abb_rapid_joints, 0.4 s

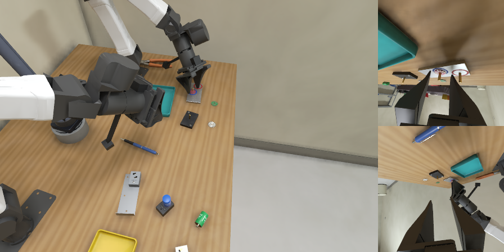R joints 54 -6 122 10 80 -8, 278 48 136, 32 75 -58, -93 38 -1, 41. L joints -14 -18 147 23 66 -38, 314 318 23, 52 -29 -80, 49 87 1, 45. Camera 479 -326 597, -16 62 -77, 95 30 4
T_ROB_R: MoveAbsJ [54.4,-6.1,122.2,9.7,79.5,-8.2], vmax, fine, tool0;
T_ROB_R: g_MoveTo 41.3;
T_ROB_L: MoveAbsJ [-14.4,-18.2,146.5,23.2,65.8,-37.6], vmax, fine, tool0;
T_ROB_L: g_MoveTo 45.0;

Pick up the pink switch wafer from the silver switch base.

T_ROB_L: MoveAbsJ [-13.9,-18.2,146.8,22.9,66.3,-37.3], vmax, fine, tool0;
T_ROB_L: g_MoveTo 42.0;
